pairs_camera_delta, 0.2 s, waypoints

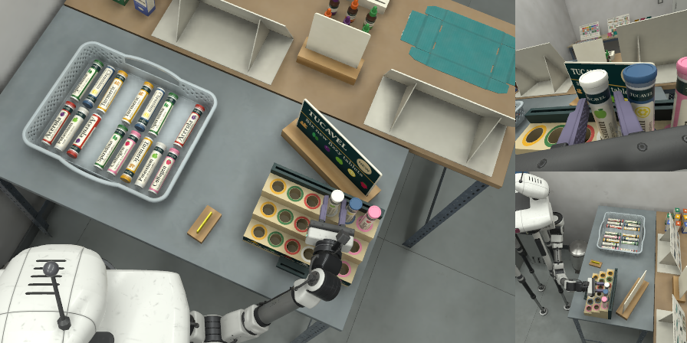R 196 80 1513, 19 -83 52, 98 21 -1, 35. Base. Camera 2494, 7 -37 -93

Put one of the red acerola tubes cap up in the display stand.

position x=-6 y=+22 z=-14 rotation rx=+0.1 ry=+0.2 rz=+0.3 | base forward=+0 left=+0 turn_left=+0.0
